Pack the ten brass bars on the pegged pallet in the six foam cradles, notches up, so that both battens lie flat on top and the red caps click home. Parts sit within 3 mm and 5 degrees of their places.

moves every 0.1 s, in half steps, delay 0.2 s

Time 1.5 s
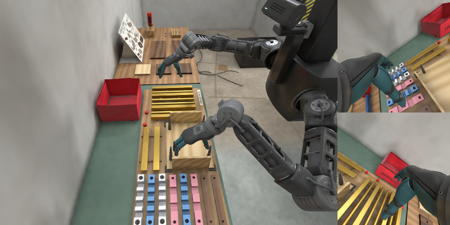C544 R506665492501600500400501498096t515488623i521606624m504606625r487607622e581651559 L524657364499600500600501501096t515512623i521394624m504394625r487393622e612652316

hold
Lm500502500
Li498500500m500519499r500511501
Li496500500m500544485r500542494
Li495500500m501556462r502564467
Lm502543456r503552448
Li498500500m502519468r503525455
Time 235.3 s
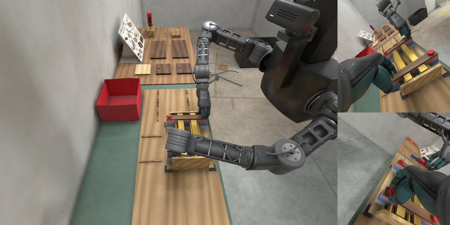C544 R550693443501600501501501400016t514530624i525561626m505561626r490543556e565629553 L512680380499600500503500400030t515474624i523430625m506430625r490459564e596645343

Rt501496501i499506500m501506500r500497507 Lt500501500
Rt501499500i499502500r500498506
R500494500r500499504 L498500493500494500500
R500482500i500499500m500499500r500500503 L497498480500482500500
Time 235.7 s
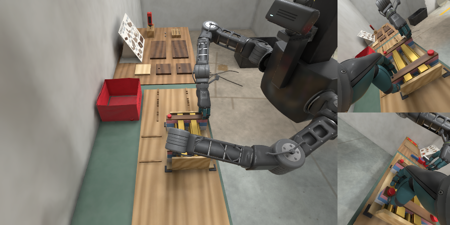C544 R550692443501600501501501400033t515523624i524571625m506571625r490540562e565629553 L512680380499600500503500400034t515477624i524429625m506429626r490460566e596645343

R491466490500506500500 L495496468500472500500e518492470
R475452476500518500500e494472483 L493494461500468500500
R455450460500528500500e486462465 L492494459500466500500
R441462448499532502500e479460447 L492496459500466500500
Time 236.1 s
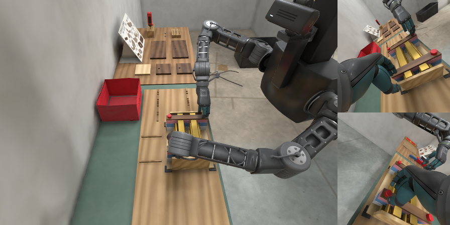C544 R548687442502600501497501400032t515523624i524570625m506570626r490540566e565628553 L511679375500600500517500402034t515478624i524429625m506429626r490460566e598644340

R433478439499534502500 L493498461500466500500
R430486435499534502500 L493496461500466500500
R428492435499534502500 L492500459500468500500
R428496436499536502500e480478422 L492502459499472502500
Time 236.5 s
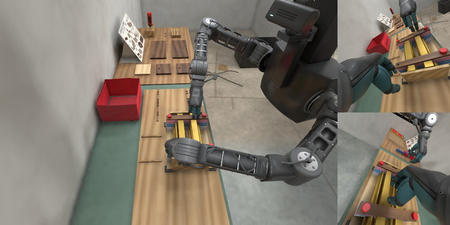C544 R537680432501600500476501403032t515523624i524570625m506570626r490540566e561620542 L510679367500600500539500408034t515478624i524429625m506429626r490460566e603643333

R429498439499534502500e484480423 L494506466499480502500
R433502440499530502500e486486422 L498508478500490500500
R447508452499524502500e489496438 L498508489
R469510474
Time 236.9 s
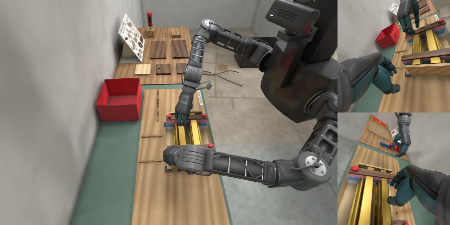C544 R519679417501600500450501413032t515523624i524570625m506570626r490540566e556616526 L508679358499600500558501418034t515478624i524429625m506429626r490460566e607644329

R486510491
hold
R501502498
hold
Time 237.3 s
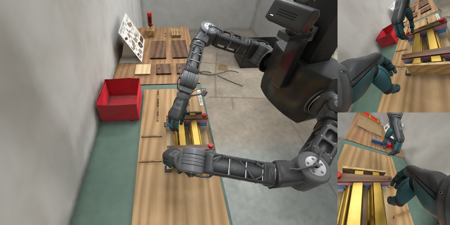C544 R513681412501600500443500418032t515523624i524570625m506570626r490540566e554617517 L508680358500600500558500419034t515478624i524429625m506429626r490460566e607644329

hold
Lt504498500i500496500m500499500
Lt529484498i501477499m500488503r500501507
Lt548464485i502454492m500458501r499494531
Lt548446469i502443481m499437490r495454553
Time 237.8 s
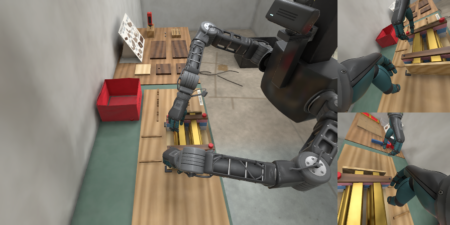C544 R513681412500600500443500418032t515523624i524570625m506570626r490540566e554617517 L508680358499600500558500419034t516477624i524428625m506429626r490460566e607644329

Lt521438456i501453475m498440480r494402529
Lt493448461i501473480m498458476r495408505
Lt490472477i501487488r495443483
Lt494492495i499499499m499493494r498486491
